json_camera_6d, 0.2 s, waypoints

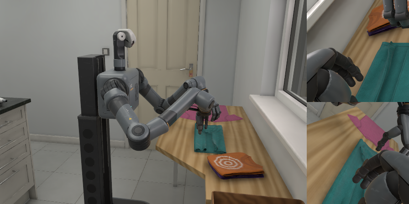R 241 141 1358, 2 94 34, 16 -33 93, 39, tips 16 19 123, 26 75 124, 6 75 125, -15 75 121. L 325 92 1530, 0 97 25, -69 -19 70, 40, tips 16 -19 124, 26 -74 125, 6 -75 125, -15 -75 121. Base. Camera 614, 0 -97 -26
{"right": {"position": [0.241, 0.141, 1.358], "rotation": [-0.987, -0.036, 0.159, 0.162, -0.334, 0.929], "gripper": 0.039, "thumb": [0.016, 0.019, 0.123], "index": [0.026, 0.075, 0.124], "middle": [0.006, 0.075, 0.125], "ring": [-0.015, 0.075, 0.121]}, "left": {"position": [0.325, 0.092, 1.530], "rotation": [-0.724, 0.170, -0.668, -0.690, -0.185, 0.700], "gripper": 0.040, "thumb": [0.016, -0.019, 0.124], "index": [0.026, -0.074, 0.125], "middle": [0.006, -0.075, 0.125], "ring": [-0.015, -0.075, 0.121]}, "base": [0.000, 0.000, 0.000]}

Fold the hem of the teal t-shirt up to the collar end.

{"right": {"position": [0.242, 0.148, 1.361], "rotation": [-0.987, -0.036, 0.159, 0.162, -0.335, 0.928], "gripper": 0.039, "thumb": [0.016, 0.019, 0.123], "index": [0.026, 0.074, 0.124], "middle": [0.006, 0.075, 0.124], "ring": [-0.015, 0.075, 0.121]}, "left": {"position": [0.329, 0.099, 1.511], "rotation": [-0.787, 0.151, -0.598, -0.617, -0.201, 0.761], "gripper": 0.040, "thumb": [0.016, -0.019, 0.124], "index": [0.026, -0.074, 0.125], "middle": [0.006, -0.075, 0.124], "ring": [-0.015, -0.075, 0.121]}, "base": [0.000, 0.000, 0.000]}
